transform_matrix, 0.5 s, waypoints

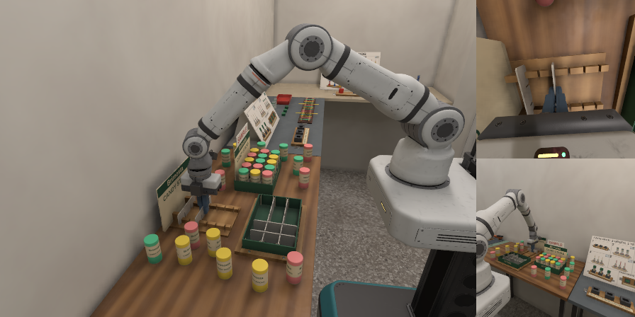R 682 111 30, 0 0 -100, -99 12 0, 2. Base. Camera 441 801 569, 16 -88 -45, -99 -16 -4
matrix: -0.116 -0.993 -0.002 0.682 -0.993 0.116 0.003 0.111 -0.003 0.002 -1.000 0.030; gripper: 0.002
base: 0.000 0.000 0.000

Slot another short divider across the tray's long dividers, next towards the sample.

matrix: 0.009 -1.000 -0.001 0.665 -1.000 -0.009 0.003 0.111 -0.003 0.001 -1.000 0.095; gripper: 0.000
